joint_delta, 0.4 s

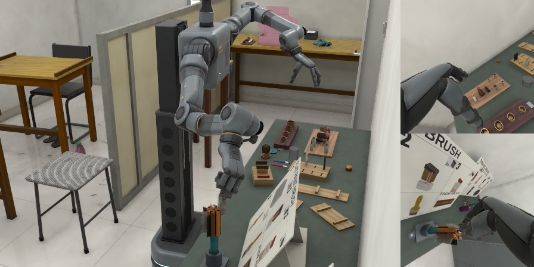R joints 5 50 36 73 4 -80 10, 329 -822 244, -38 -22 -90, 54 -84 -2, 0, tips 23 39 124, 24 54 123, 6 44 75, -13 40 66. L joints 60 100 -63 126 -99 43 -137, 472 192 285, -3 -16 -99, -98 18 0, 96, tips 17 13 122, 29 -106 123, 6 -107 125, -18 -107 121. Torso joints 719. Base. Camera 583 -1856 885, -27 88 -39, 96 29 -1

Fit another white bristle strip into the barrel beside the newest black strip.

R447476530555560548405500t501507498i499495498m500500500r500500500 B500500500
